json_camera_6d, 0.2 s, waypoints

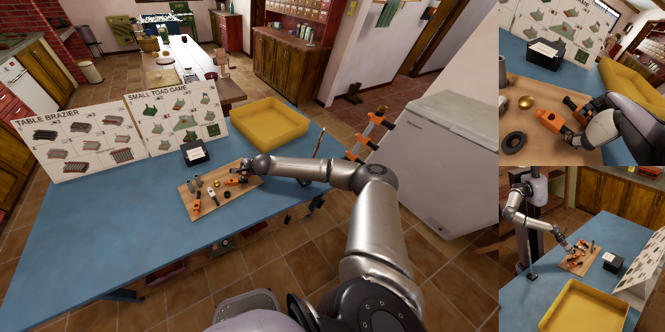R -36 35 727, -34 65 68, -9 -75 66, 23, tips 12 15 105, 12 64 105, 5 37 62, -8 34 55. Base. Head -15 49. Camera 659, 0 -66 -75
{"arm": {"position": [-0.036, 0.035, 0.727], "rotation": [-0.935, -0.161, -0.315, -0.094, -0.746, 0.659], "gripper": 0.023, "thumb": [0.012, 0.015, 0.105], "index": [0.012, 0.064, 0.105], "middle": [0.005, 0.037, 0.062], "ring": [-0.008, 0.034, 0.055]}, "base": [0.000, 0.000, 0.000], "head": [-0.261, 0.849]}

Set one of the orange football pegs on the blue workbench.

{"arm": {"position": [-0.044, 0.049, 0.744], "rotation": [-0.936, -0.161, -0.314, -0.093, -0.747, 0.659], "gripper": 0.019, "thumb": [0.012, 0.018, 0.105], "index": [0.012, 0.060, 0.105], "middle": [0.005, 0.036, 0.062], "ring": [-0.008, 0.034, 0.055]}, "base": [0.000, 0.000, 0.000], "head": [-0.261, 0.848]}
